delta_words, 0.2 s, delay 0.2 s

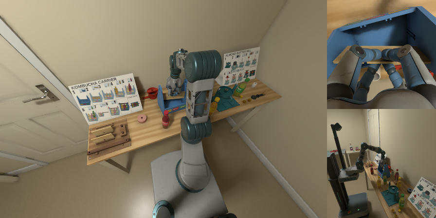R 72 590 595, 0 100 2, -80 -1 61, 7, tips 0 -11 156, 12 0 156, 0 14 156, -14 0 156. Base. Camera 733, 0 80 60, 100 0 0

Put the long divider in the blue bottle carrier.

R right 1 down 2 away 1 ccw 11 close 7t501513493i481498489m504483491r518498490
